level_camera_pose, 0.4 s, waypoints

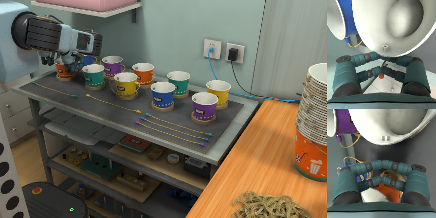R -426 632 1521, 32 84 43, -38 53 -76, 0, tips 19 -4 109, 19 6 110, -19 6 108, -19 -6 108. L -569 623 1605, 26 83 49, -39 56 -73, 0, tips 19 3 109, 19 -7 110, -19 -7 109, -19 7 109. Base. Camera 707, 0 50 87, 100 -1 0
R393658630532584543462553424000t500500500i500500500m500500500r500500500 L358656651526583549461556427000t500500500i500500500m500500500r500500500 B500500500

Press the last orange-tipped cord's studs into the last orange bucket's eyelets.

R393658630532585543462553424000t500498497i500498495m500500497r500500497 L357655651526583549462556426000t500497498i500507495m500505496r500495496
